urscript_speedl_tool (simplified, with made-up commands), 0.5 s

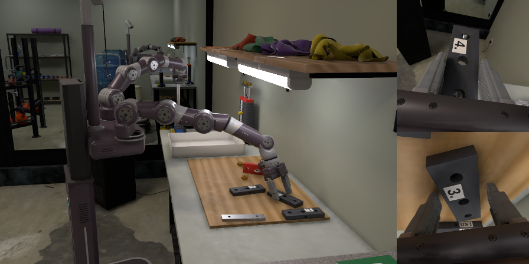R 352 627 1334, 31 90 -30, 80 -8 59, 70. L -135 275 2387, -13 51 85, 99 1 15, 50. Base. Camera 662, 0 26 97, 100 0 0

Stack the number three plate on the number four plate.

right: speedl(in_tool([-0.001, -0.003, 0.001, 0.00, 0.00, 0.00]), a=5)
right: rq_move(65)
left: speedl(in_tool([0.001, -0.001, -0.005, 0.00, 0.02, 0.00]), a=5)
left: rq_move(148)
set_base([0.000, 0.000, 0.000])
